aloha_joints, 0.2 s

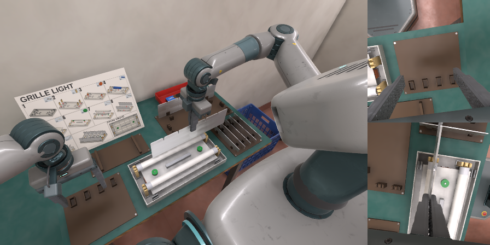R joints 101 29 -96 124 -83 84 2, 468 -84 154, 1 0 -100, -100 -3 -1, 3. L joints 128 70 -123 139 100 -82 -114, 395 345 165, 0 0 -100, -3 100 0, 100. Torso joints 609. Base. Camera 54 221 734, 57 -37 -73, -51 -86 3
[2.227, 1.218, -2.154, 2.419, 1.744, -1.438, -1.987, 0.78, 1.764, 0.514, -1.677, 2.170, -1.450, 1.469, 0.037, 0.02, 0.609, 0.000, 0.000, 0.000]

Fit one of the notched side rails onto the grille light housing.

[2.229, 1.219, -2.154, 2.419, 1.746, -1.439, -1.988, 0.78, 1.788, 0.411, -1.668, 2.269, -1.429, 1.436, 0.234, 0.00, 0.609, 0.000, 0.000, 0.000]
